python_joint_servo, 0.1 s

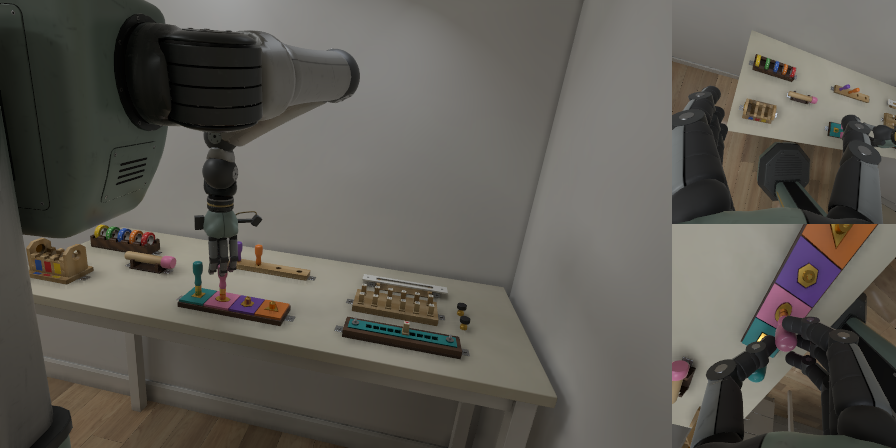R joints 99 23 -123 115 -60 -4 -33, 426 -103 112, 1 0 -100, -86 -52 -1, 17, tips 0 -16 144, 23 8 144, 0 19 147, -23 8 144. L joints 45 122 -27 140 -46 15 -127, 432 384 439, 62 -18 -77, 2 -97 25, 126, tips 0 76 145, 23 -74 147, 0 -74 147, -23 -74 147. Torso joints 814. Base. Camera -411 -427 520, 95 6 -30, 9 -99 9
right.servo_j([1.730, 0.406, -2.139, 2.004, -1.045, -0.077, -0.577])
right.gripper.move(0.017)
right.move_thumb(0.000, -0.016, 0.144)
right.move_index(0.023, 0.008, 0.144)
right.move_middle(0.000, 0.019, 0.147)
right.move_ring(-0.023, 0.008, 0.144)
left.servo_j([0.783, 2.132, -0.477, 2.436, -0.805, 0.254, -2.209])
left.gripper.move(0.126)
left.move_thumb(0.000, 0.076, 0.145)
left.move_index(0.023, -0.074, 0.147)
left.move_middle(0.000, -0.074, 0.147)
left.move_ring(-0.023, -0.074, 0.147)
torso.move(0.814)
base.move(0.000, 0.000, 0.000)

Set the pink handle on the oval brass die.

right.servo_j([1.683, 0.421, -2.080, 1.993, -1.103, -0.107, -0.101])
right.gripper.move(0.002)
right.move_thumb(0.000, -0.006, 0.140)
right.move_index(0.023, 0.007, 0.144)
right.move_middle(0.000, 0.004, 0.142)
right.move_ring(-0.023, 0.007, 0.144)
left.servo_j([0.783, 2.131, -0.478, 2.436, -0.804, 0.252, -2.210])
